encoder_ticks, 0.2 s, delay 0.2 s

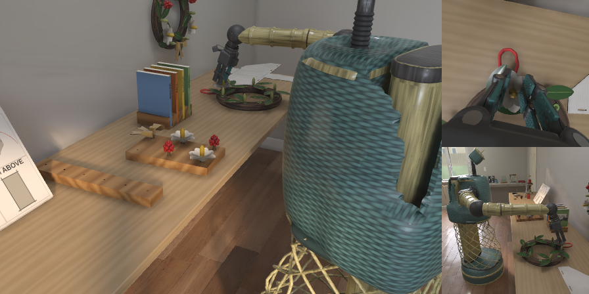R joints 94 51 84 72 89 67 11, 970 -455 95, 36 6 -93, 18 -98 0, 27. Torso joints 559. Base. Camera -456 965 684, 64 -64 -43, -70 -71 2
3114,2628,3005,2865,3059,2810,2174,27,559,0,0,2048

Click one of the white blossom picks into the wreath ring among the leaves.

3125,2631,3006,2870,3063,2820,2175,29,560,0,0,2048
